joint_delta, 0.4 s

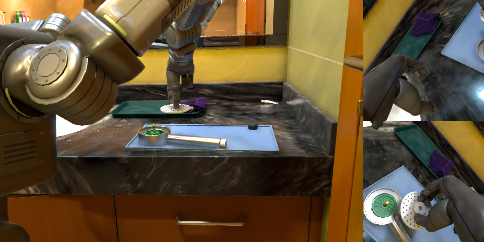R joints -26 147 29 113 105 -23 32, 523 -162 112, 0 -1 -100, 87 49 0, 23, tips 15 27 124, 24 65 125, 7 64 125, -10 43 56, -22 42 51. L joints 108 37 -86 118 65 -83 73, 493 76 119, 0 0 -100, -98 18 0, 60, tips 15 -9 124, 24 -84 125, 7 -84 125, -10 -40 66, -21 -39 60. Torso joints 176. Base. Camera -316 -556 322, 88 40 -27, 40 -92 -4

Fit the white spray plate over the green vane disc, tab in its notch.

R451505657594238289957485t501511497i499494498m500494498r500501500l501499501 L501500501500501499500501t500500500i500500500m500501500l500500500 B500500500
